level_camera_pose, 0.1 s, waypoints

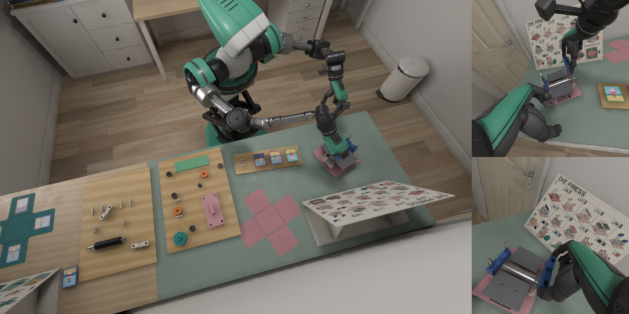R 404 880 447, 20 97 11, 54 -2 -84, 43, tips 15 7 125, 16 86 125, 6 45 63, -10 43 56, -22 42 51. L 397 864 655, -25 95 -19, -62 -1 79, 43, tips 15 -17 125, 24 -76 125, 6 -76 126, -10 -40 66, -21 -39 59. Base. Camera 1021, -3 90 43, 100 4 0
R601720362520597511554498416043t500500500i500500500m500500500r500500500l500500500 L599716414475595481438499579043t500500500i500500500m500500500r500500500l500500500 B500500500

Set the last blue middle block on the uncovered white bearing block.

R601725362520597511554498416028t502530496i502469495 L599716414475595481438499578043t500500499l500500501 B499500500
